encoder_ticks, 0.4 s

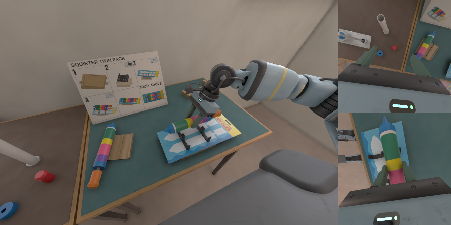R joints 117 64 -84 115 -76 74 -41, 468 -235 98, -1 40 -91, 100 0 0, 39. L joints 143 67 -81 125 -90 100 56, 465 322 271, 40 7 -91, 1 -100 -8, 93. Torso joints 323. Base. Head -22 45. Camera 216 -31 464, 65 -27 -71, -38 -93 0
3375,2773,1096,3353,1179,2888,1577,39,3680,2815,1131,3468,1029,3182,2686,93,323,0,0,2048,1794,2563

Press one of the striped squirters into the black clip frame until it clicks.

3369,2777,1094,3356,1171,2882,1575,29,3680,2815,1131,3469,1028,3182,2687,93,323,0,0,2048,1794,2563
